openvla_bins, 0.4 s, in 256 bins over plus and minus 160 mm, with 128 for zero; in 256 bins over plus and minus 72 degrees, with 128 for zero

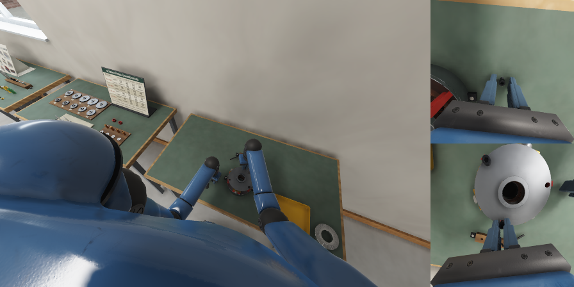R 178 142 862, 0 58 82, -100 7 -5, 12. L -17 231 906, 0 58 82, -86 -41 29, 26. Base. Camera 1759, 0 -58 -82

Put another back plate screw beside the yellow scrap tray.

134 133 100 128 130 130 0 129 105 96 128 128 128 71 128 128 128
